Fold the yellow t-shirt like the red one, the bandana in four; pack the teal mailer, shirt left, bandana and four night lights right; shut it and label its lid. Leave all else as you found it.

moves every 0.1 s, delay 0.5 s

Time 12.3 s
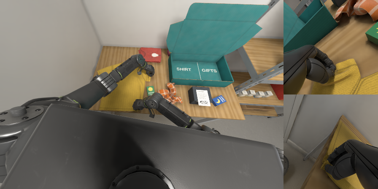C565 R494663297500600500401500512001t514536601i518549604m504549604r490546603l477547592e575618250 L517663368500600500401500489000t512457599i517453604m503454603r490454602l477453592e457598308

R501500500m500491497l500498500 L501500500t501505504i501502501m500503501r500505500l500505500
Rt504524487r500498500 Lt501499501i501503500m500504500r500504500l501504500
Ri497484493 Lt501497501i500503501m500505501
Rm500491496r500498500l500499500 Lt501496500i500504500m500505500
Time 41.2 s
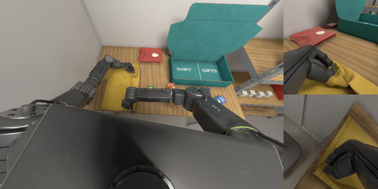C565 R481660298534594496407534511006t513530604i517549605m504549606r489548602l477550592e560597289 L482655370556573460442500419000t513460601i517450605m503451604r490455602l477453592e432603299

R496499499502500510500t500497500i500503500m500503500r500503500l500503500 L498499499500500500500t500507500i500494500m500494500r500493500l500493500
R493499499501500508500t500498500 L496498499502500502500t500501500i500499500m500499500r500498500l500497500
R490499500501501506500t500497500i500503500m500503500r500503500l500503500 L493498499503499504500t500506500i500494500m500494500r500493500l500493500
R486499500501502505500 L489498499503499505500t500502500i500498500m500498500r500498500l500498500
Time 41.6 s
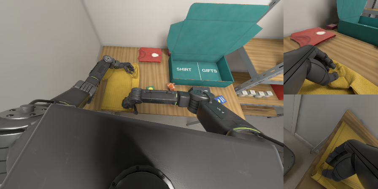C565 R480659298520598497403520512018t513524605i518554606m503555605r489555602l477557592e566599287 L481655370558571459442500419012t513472604i517448605m503447605r490448602l477447592e433603300

R482499500501502504500t500498500i500502500m500502500r500502500l500502500 L486497499504499505500t500505500i500495500m500495500r500495500l500495500
R480499500501501504500 L484497499504499506500t500502500i500498500m500499500r500499500l500498500
R481499500500501504500t500498500r500502500 L484496499504499506500t500504500i500496500m500496500r500496500l500496500
R482499500500501504500i500502500m500502500l500502500 L485496499504498506500t500502500i500498500m500498500r500498500l501498500
